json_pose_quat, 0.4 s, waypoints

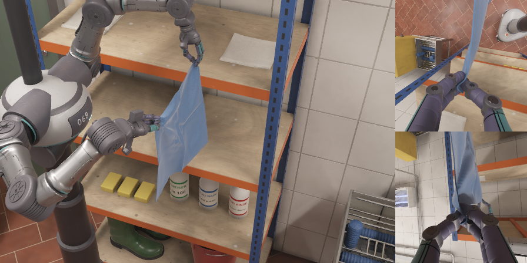R 380 -80 1538, 25 89 -39, -96 27 0, 0, tips 0 -1 97, 8 2 98, -8 0 97. L 380 189 1539, 24 1 -97, -97 -4 -24, 0, tips 0 3 97, 8 -1 99, -8 -1 98. Camera 796 -934 2342, -26 70 -66, 94 35 1
{"right": {"position": [0.380, -0.080, 1.538], "rotation": [0.443, -0.502, 0.664, 0.333], "gripper": 0.000, "thumb": [0.000, -0.001, 0.097], "index": [0.008, 0.002, 0.098], "middle": [-0.008, 0.000, 0.097]}, "left": {"position": [0.380, 0.189, 1.539], "rotation": [0.088, -0.717, 0.686, -0.087], "gripper": 0.000, "thumb": [0.000, 0.003, 0.097], "index": [0.008, -0.001, 0.099], "middle": [-0.008, -0.001, 0.098]}}

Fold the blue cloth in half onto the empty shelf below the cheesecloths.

{"right": {"position": [0.380, -0.079, 1.538], "rotation": [0.440, -0.506, 0.662, 0.335], "gripper": 0.001, "thumb": [0.000, 0.015, 0.086], "index": [0.008, -0.013, 0.090], "middle": [-0.008, -0.013, 0.090]}, "left": {"position": [0.380, 0.189, 1.538], "rotation": [0.090, -0.717, 0.686, -0.085], "thumb": [0.000, -0.013, 0.088], "index": [0.008, 0.013, 0.091], "middle": [-0.008, 0.011, 0.092]}}
